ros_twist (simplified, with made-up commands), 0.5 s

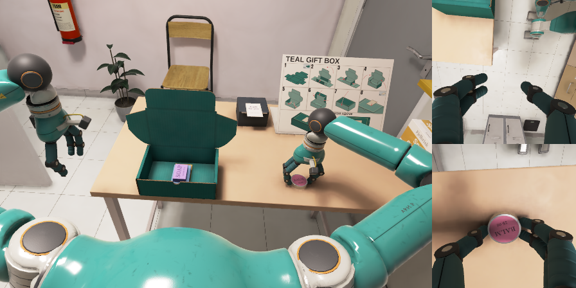R 492 -316 17, 1 2 -100, -1 100 2, 47, tips 0 -33 146, 12 32 146, -12 31 146. L 355 321 182, -1 0 -100, -100 -4 1, 54, tips 0 36 146, 12 -35 147, -12 -35 147. Base. Camera -104 -53 667, 75 2 -66, 5 -100 4

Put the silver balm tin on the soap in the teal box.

right_twist: {linear: {x: 0.000, y: 0.000, z: 0.031}, angular: {x: 0.00, y: 0.00, z: 0.00}}
right_gripper: {position: 0.032}
right_thumb: {thumb_x: 0.000, thumb_y: 0.000, thumb_z: 0.000}
right_index: {index_x: 0.000, index_y: 0.000, index_z: 0.000}
right_middle: {middle_x: 0.000, middle_y: -0.002, middle_z: 0.001}
left_twist: {linear: {x: 0.000, y: 0.000, z: 0.000}, angular: {x: 0.00, y: 0.00, z: 0.00}}
left_gripper: {position: 0.054}
left_thumb: {thumb_x: 0.000, thumb_y: 0.000, thumb_z: 0.000}
left_index: {index_x: 0.000, index_y: 0.000, index_z: 0.000}
left_middle: {middle_x: 0.000, middle_y: 0.000, middle_z: 0.000}
cmd_vel: {linear: {x: 0.000, y: 0.000}, angular: {z: 0.000}}
